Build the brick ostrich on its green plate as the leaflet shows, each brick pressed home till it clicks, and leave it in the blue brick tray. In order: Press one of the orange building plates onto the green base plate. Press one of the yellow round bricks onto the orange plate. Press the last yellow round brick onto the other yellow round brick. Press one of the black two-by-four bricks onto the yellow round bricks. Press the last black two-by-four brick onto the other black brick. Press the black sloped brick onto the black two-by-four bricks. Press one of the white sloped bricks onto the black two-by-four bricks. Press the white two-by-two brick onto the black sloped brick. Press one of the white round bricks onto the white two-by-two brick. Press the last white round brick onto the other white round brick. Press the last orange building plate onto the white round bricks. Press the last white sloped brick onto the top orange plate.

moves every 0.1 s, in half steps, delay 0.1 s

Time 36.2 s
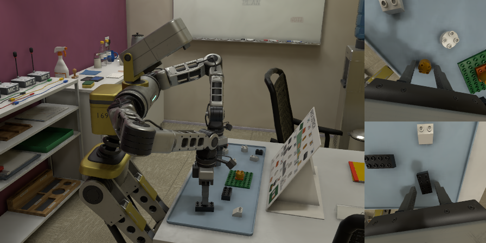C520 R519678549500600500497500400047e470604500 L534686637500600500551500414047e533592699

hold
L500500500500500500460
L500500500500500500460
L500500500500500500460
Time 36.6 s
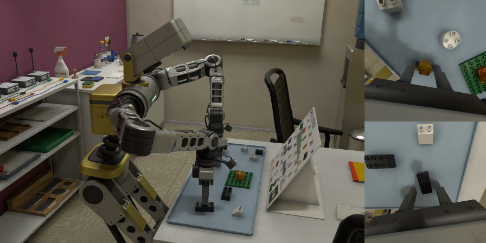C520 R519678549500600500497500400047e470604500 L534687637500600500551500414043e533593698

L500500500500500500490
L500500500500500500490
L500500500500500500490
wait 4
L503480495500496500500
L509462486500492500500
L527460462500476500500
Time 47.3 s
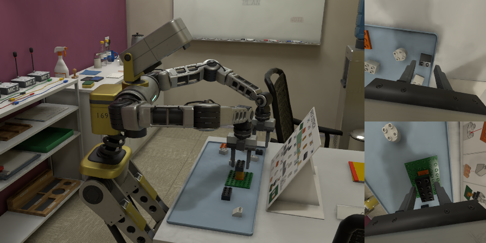C520 R556674604499600500597500474046e519602545 L587678669500600500594500465047e532600708

R486456470
R472464442500498500500
R464486422e459482427
R459510416500498500500
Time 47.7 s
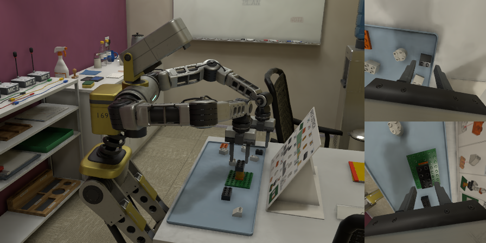C520 R553665598500600500597500474046e515598538 L587678669500600500594500465047e532600708

R459526416500498500500
R462534422500498500500
R469540439
R480542459500498502500
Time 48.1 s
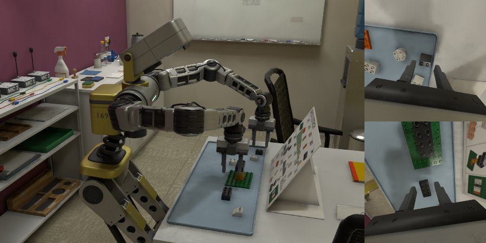C520 R544669580501600500597500476046e504599522 L587678669500600500594500465047e532600708

R492536479
R496528493
R500516500
hold
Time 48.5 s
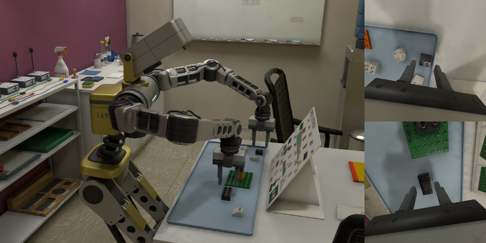C520 R541677574500600500597500477046e500603518 L587678669500600500594500465047e532600708

hold
hold
R500520500
R500538500
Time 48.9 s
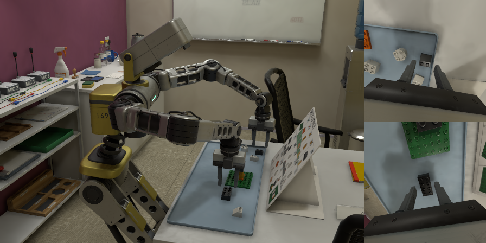C520 R541678574500600500597500477046e500603518 L587678669500600500594500465047e532600708

R500540500
R500530500
R500516500
hold
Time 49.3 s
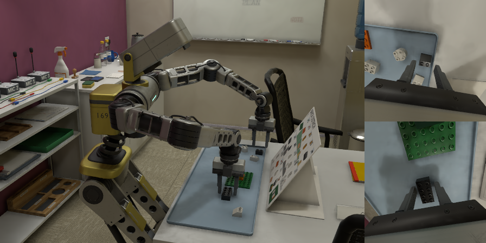C520 R541686574500600500597501477046e502607519 L587678669500600500594500465047e532600708

hold
R500500500500500498460
R500500500500500500460
R500500500500500500462
hold
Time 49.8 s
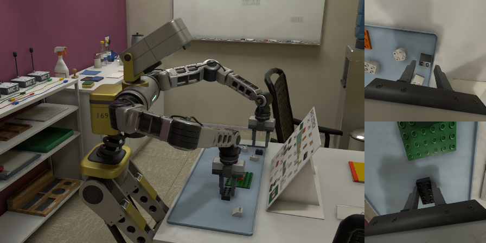C520 R541686574500600500597500477031e502607519 L587678669500600500594500465047e532600708

hold
hold
R500476500e498482498
R500450502
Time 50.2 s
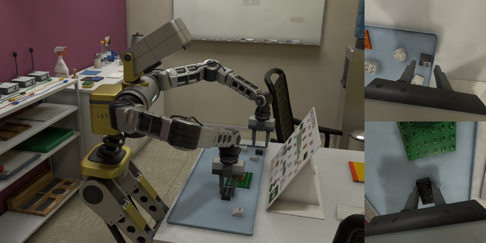C520 R541686574500600500597500477031e502607519 L587678669500600500594500465047e532600708

R506428511
R513418526
R526424550498502500500
R535442571498504500500
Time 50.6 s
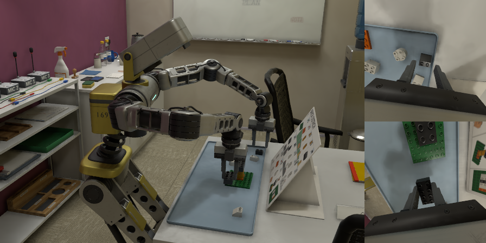C520 R544670578500600500597500476031e502600520 L587678669500600500594500465047e532600708

R541460584e549478574
R544474585502502500500e546482578
R538490576502502500500e538496570
R531504561
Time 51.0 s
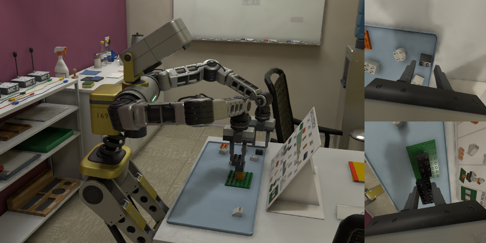C520 R553662596500600500597500474031e512595535 L587678669500600500594500465047e532600708

R517518533
R506524511
R500520500
R500512500
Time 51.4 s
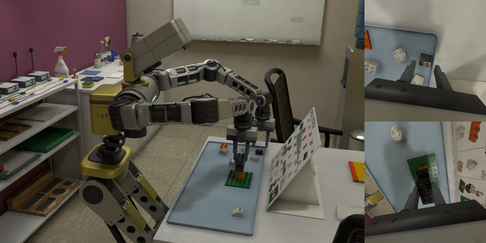C520 R556665602500600500597500474031e517597543 L587678669500600500594500465047e532600708

hold
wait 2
R500502498500502500500
R500504498
R500506500
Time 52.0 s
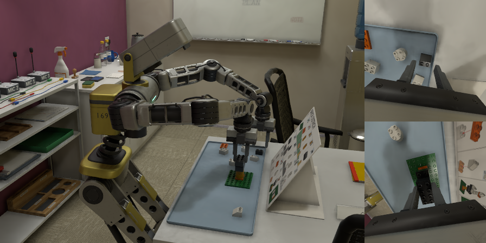C520 R556667602500600500596500473031e517598543 L587678669500600500594500465047e532600708

R500506500
R500504500
R500504500
hold
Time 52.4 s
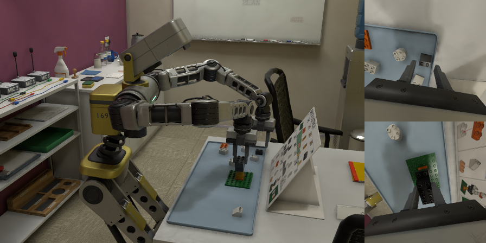C520 R556668602500600500596500473031e517599543 L587678669500600500594500465047e532600708

hold
hold
R500508500
R500514500
R500520500
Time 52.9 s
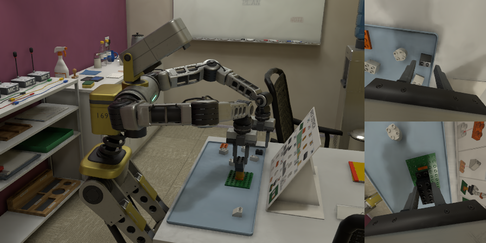C520 R556668602500600500596500473031e517599543 L587678669500600500594500465047e532600708

R500524502
hold
hold
R500510500 L502518500
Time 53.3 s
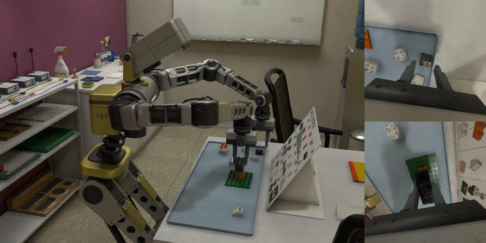C520 R556669602500600500596500473031e517599543 L587678669500600500594500465047e532600708

R500502498500500500515 L500534500
R500500498 L500534502
L500522500
L500512500
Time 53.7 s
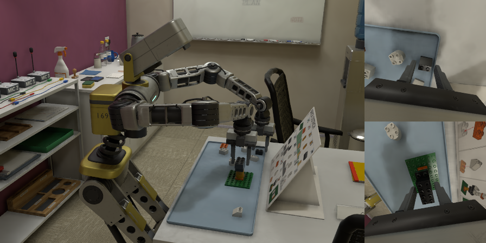C520 R556669602500600500596500473046e517599543 L587684669500600500594500465047e532603708

hold
hold
L500500500500500498460
L500500500500500498460
